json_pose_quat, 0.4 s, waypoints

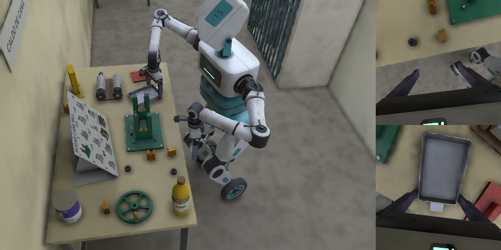R 335 -293 817, -1 0 -100, 8 -100 0, 128. L 380 250 895, 0 0 -100, -40 -92 0, 128. Base. Camera 991 1172 2251, -36 -58 -73, -87 49 4
{"right": {"position": [0.335, -0.293, 0.817], "rotation": [0.000, -0.999, -0.041, 0.003], "gripper": 0.128}, "left": {"position": [0.380, 0.250, 0.895], "rotation": [0.001, 0.979, -0.205, -0.001], "gripper": 0.128}, "base": [0.000, 0.000, 0.000]}

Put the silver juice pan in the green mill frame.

{"right": {"position": [0.335, -0.293, 0.816], "rotation": [0.001, -0.999, -0.041, 0.002], "gripper": 0.123}}
